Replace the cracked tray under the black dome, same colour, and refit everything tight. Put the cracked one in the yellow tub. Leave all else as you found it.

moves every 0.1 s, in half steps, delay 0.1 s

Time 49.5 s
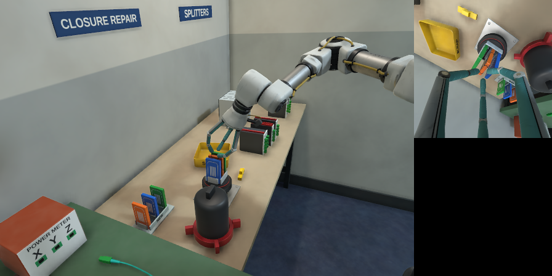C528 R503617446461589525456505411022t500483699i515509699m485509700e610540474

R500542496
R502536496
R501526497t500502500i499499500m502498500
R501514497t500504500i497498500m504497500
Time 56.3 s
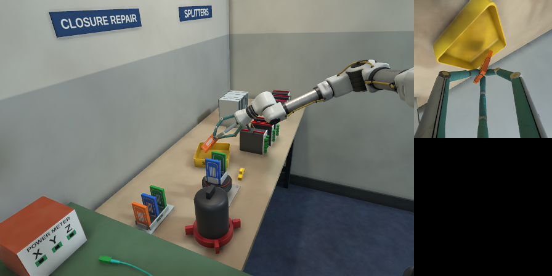C528 R503638517423561519436427475008t500485699i508503698m493503698e642563477

R502552496
R501542494t500514495i493490495m506491496
R502528496t500505499i498496499m502496499
Rt500499500i501500500m499500500
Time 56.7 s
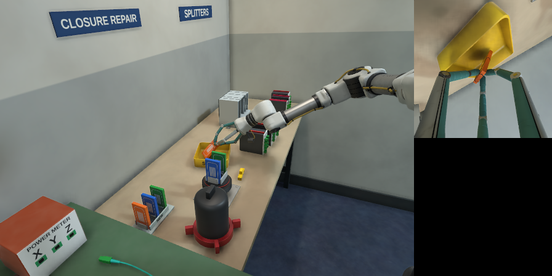C528 R504648517424561520435428475008t500485698i508503698m493503698e641569476

Rt500499500i501501500m499501500
Rt500499500i502501500m498501500
Rt500499500i502501500m498501500
Rt500495499i507503500m493504500
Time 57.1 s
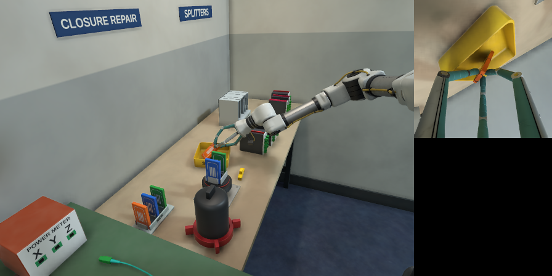C528 R504650517424561520436428475013t500483699i510505698m491505698e640570476

Rt500490500i511506501m489506501
Ri509506501m490506501
Rt500496501
R503496498m497502501
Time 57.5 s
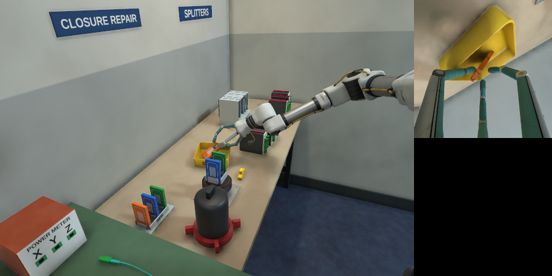C528 R504650517424561520436428475033t500474699i519510699m482510699e640570476

R516484502i501501500
R529466508
R537438505
R532420494502498499500t500503500i498499500m503499500
